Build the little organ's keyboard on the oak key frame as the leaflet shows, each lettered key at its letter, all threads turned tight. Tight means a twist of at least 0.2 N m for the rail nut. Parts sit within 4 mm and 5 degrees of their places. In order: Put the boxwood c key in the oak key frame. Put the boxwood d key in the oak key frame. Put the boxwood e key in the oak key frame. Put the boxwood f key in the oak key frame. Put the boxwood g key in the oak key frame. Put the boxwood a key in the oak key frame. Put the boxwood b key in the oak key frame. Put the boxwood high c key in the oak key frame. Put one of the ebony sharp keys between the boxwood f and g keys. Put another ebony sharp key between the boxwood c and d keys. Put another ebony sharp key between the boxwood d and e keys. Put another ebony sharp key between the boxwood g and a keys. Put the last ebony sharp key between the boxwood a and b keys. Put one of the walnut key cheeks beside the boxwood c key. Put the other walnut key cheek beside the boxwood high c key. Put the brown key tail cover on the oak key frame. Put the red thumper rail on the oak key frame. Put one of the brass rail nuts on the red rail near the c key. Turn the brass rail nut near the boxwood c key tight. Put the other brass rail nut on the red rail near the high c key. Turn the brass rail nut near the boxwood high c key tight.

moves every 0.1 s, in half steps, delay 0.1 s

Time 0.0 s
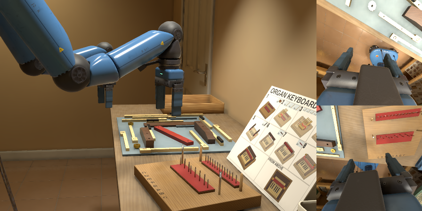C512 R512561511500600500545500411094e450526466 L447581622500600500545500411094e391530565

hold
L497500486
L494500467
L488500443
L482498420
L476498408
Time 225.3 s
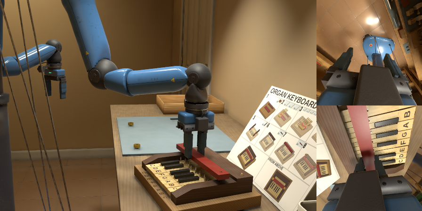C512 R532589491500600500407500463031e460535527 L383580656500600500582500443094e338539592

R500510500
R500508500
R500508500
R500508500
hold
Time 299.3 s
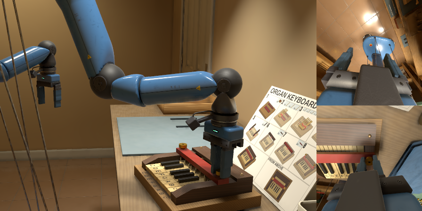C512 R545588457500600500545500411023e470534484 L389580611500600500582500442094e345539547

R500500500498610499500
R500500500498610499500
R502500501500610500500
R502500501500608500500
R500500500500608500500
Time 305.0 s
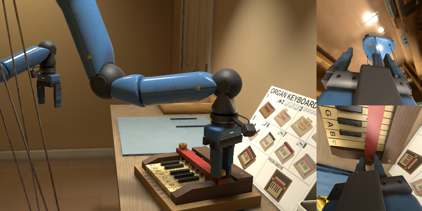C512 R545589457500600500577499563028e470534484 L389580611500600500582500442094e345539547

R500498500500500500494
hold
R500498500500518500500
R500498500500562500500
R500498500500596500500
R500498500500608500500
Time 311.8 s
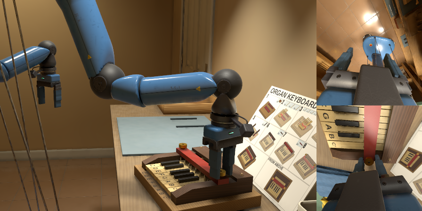C512 R545589457500600500579500562034e470534484 L389580611500600500582500442094e345539547

R500500500500500500494
R500500500
R500500500500500500494
hold
hold
R500500500500518500500
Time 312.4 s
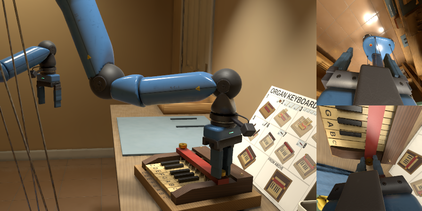C512 R545589457500600500577500563023e470534484 L389580611500600500582500442094e345539547

R500500500500558500500
R500500500501592498500
R500500500501604498500
R500500500501606498500
R500500500501606498500
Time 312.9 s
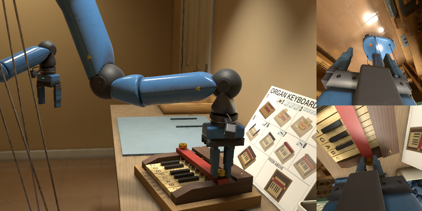C512 R545589457500600500600500508023e470534484 L389580611500600500582500442094e345539547

R500500500501606498500
R500500500501606498500
R500500500501606498500
R500500500500606500500
R500500500500606500500
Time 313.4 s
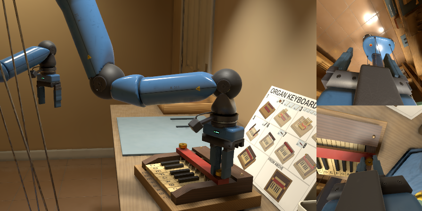C512 R545589457500600500558500419023e470534484 L389580611500600500582500442094e345539547

R500500500501604498500
R500500500501604498500
R500500500500606500500
R500500500500606500500
R500500500501606498500
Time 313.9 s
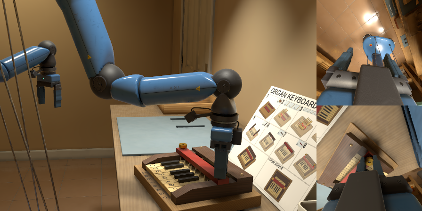C512 R545589457500600500462500408023e470534484 L389580611500600500582500442094e345539547

R500500500501596498500
R500500500500568500500
R500500500500544500500
R500500500500536500500
R500500500501536498500
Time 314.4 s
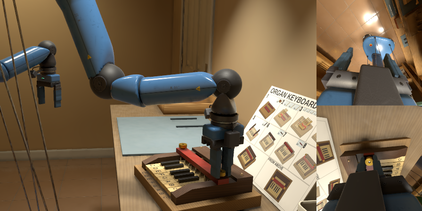C512 R545589457500600500408500461023e470534484 L389580611500600500582500442094e345539547

R500500500501536498500
R500500500500538500500
R500500500500538500500
R500500500500536500500
R500500500500536500504
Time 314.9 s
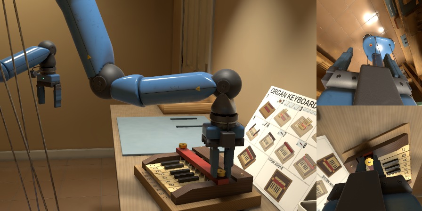C512 R545589457500600500400500490025e470534484 L389580611500600500582500442094e345539547

R500500500500536500500
R500500500500536500500
R500500500500536500500
R500500500500536500500
R500500500500528500500
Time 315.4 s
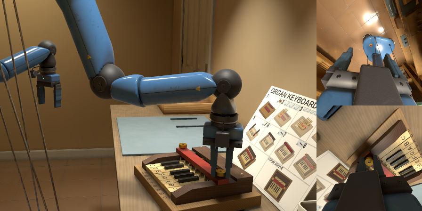C512 R545589457500600500403500524025e470534484 L389580611500600500582500442094e345539547

R500500500500514500500
hold
R500500500500500500504
hold
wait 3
R500500500500514500500
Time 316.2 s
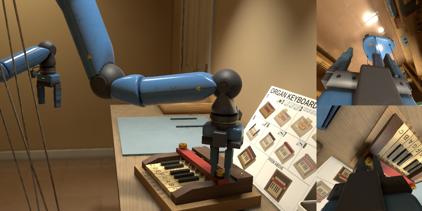C512 R545589457500600500407500537024e470534484 L389580611500600500582500442094e345539547

R500500500500528500500
R500500500501534498500
R500500500501536498500
R500500500500524500500
hold
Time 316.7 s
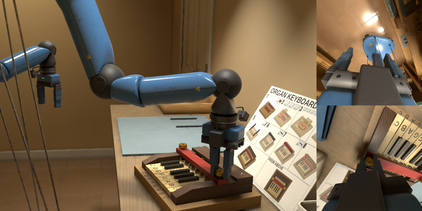C512 R545589458501600500419500558024e470534484 L389580611500600500582500442094e345539547

hold
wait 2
R500500500500516500500
R500500500500530500500
R500500500500536500504
R500500500500534500500
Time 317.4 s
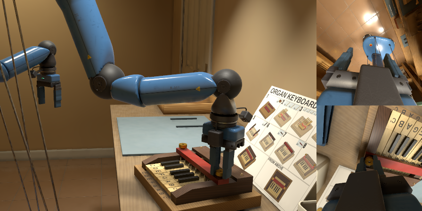C512 R545589458500600500426500568025e470534484 L389580611500600500582500442094e345539547

R498500499500522500500
hold
hold
hold
hold
R500500500500500500511
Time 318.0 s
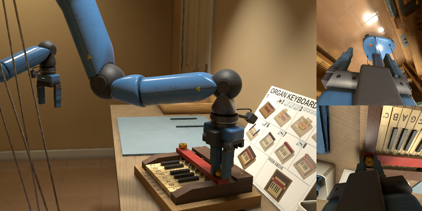C512 R545589458500600500438500579025e470534484 L389580611500600500582500442094e345539547

hold
hold
hold
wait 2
R500480500
R501460498500500500524
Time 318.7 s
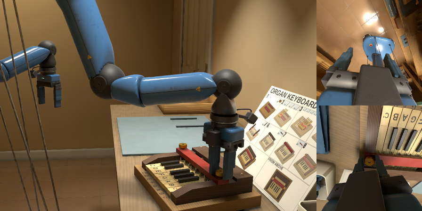C512 R545589458500600500438500579036e470534484 L389580611500600500582500442094e345539547

R506442495
R515428486
R526418462
R533420438
R526434413
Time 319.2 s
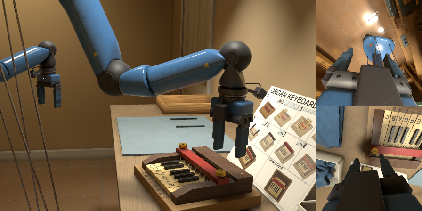C512 R550570451501600500438501579060e476531481 L389580611500600500582500442094e345539547

R511452396
R493470398
R476486411
R474494436
R479498464
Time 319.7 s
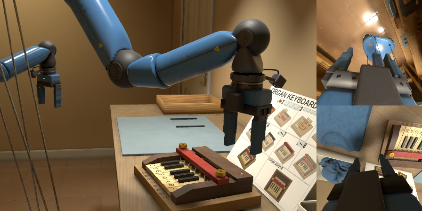C512 R549560426500600501438500579060e484523468 L389580611500600500582500442094e345539547

R491500484
R498500496
hold
hold
hold
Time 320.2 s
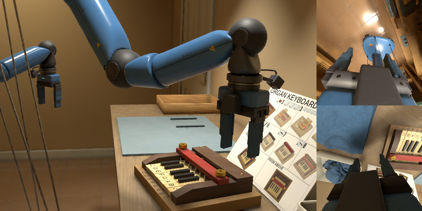C512 R547560423500600500438500579060e483523466 L389580611500600500582500442094e345539547

hold
hold
R500498500
hold
hold
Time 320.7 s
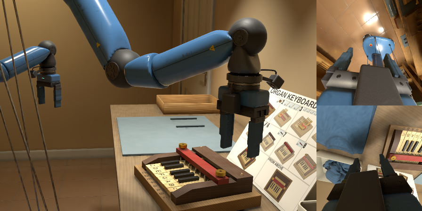C512 R547560422500600500438500579060e483523466 L389580611500600500582500442094e345539547

hold
hold
hold
hold
hold
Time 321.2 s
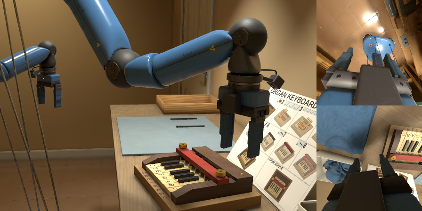C512 R547560422500600500438500579060e483523466 L389580611500600500582500442094e345539547

done
